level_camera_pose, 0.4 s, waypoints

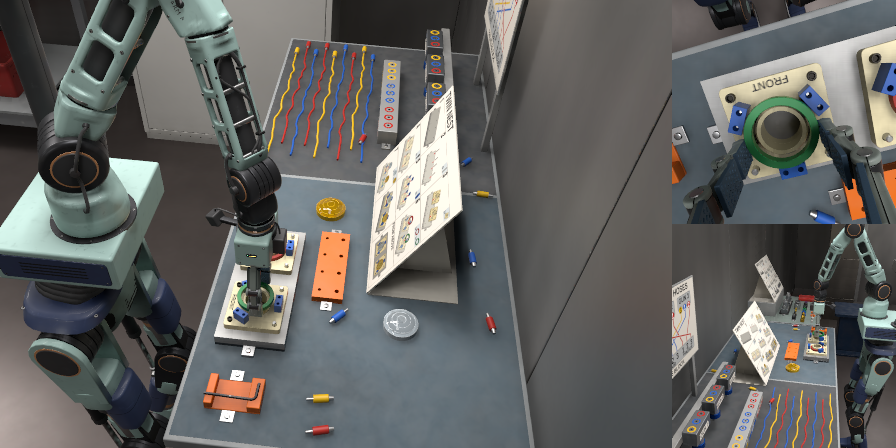R -105 919 746, -1 100 0, 10 0 99, 70. Base. Camera 1001, 3 70 71, 100 -4 0
R474730436499600500510500599070 B500500500

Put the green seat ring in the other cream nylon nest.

R474734436499600499510501600054
